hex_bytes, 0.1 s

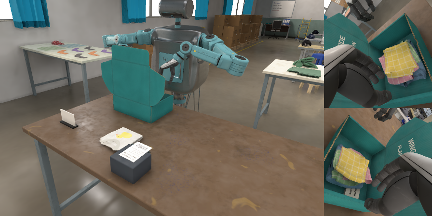R -210 391 1364, -13 99 -9, 55 0 -83, 26, tips 15 26 124, 21 67 125, 4 67 126. L 36 391 1226, -4 99 -15, 98 1 -19, 26, tips 15 -26 124, 21 -67 125, 4 -67 126. Base. Camera 1395, 1 42 91, 100 -3 0

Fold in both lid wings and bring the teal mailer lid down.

7F17B47DC80E7F9874B968008008008008008008008008007A089C7EA7F47FD790BA7800800800800800800800800800800800800
